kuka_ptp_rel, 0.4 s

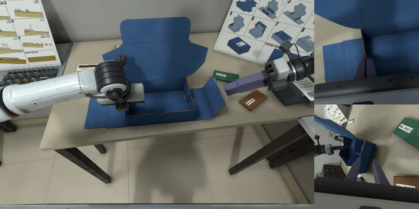R joints 59 58 -69 67 -43 75 -20, 517 -261 875, 6 84 -54, 24 -54 -81, 39. L joints 63 31 -79 110 -134 91 80, 483 108 819, 37 3 -93, 9 -100 0, 3. Torso joints 337. Base. Head 0 54. Camera 143 0 1297, 59 0 -81, 0 -100 0

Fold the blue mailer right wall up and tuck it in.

R: PTP_REL {A1 3.57, A2 -4.08, A3 -3.88, A4 -5.87, A5 -5.39, A6 4.66, A7 7.35}
R: GRIP(0.2)
L: GRIP(0.0)
